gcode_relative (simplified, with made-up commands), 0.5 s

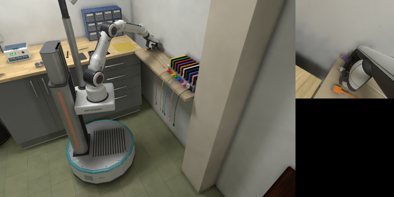R 602 552 903, 0 16 -99, 94 32 5, 0, tips 24 51 155, 26 82 157, 9 62 104, -14 57 93, -30 56 84. Base. Camera 241 -1273 1728, 13 78 -61, 98 -18 -1

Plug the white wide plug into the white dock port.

G91 G1 X0.1 Y0.2 Z12.2 A0.0 B0.0 C0.0 S0.0
M100 (thumb) 1.0 5.3 -1.0
M100 (index) 1.1 -5.1 -1.2
M100 (middle) 0.1 0.1 -6.3
M100 (ring) 0.1 1.0 -4.7
M100 (little) 1.4 1.0 -3.6
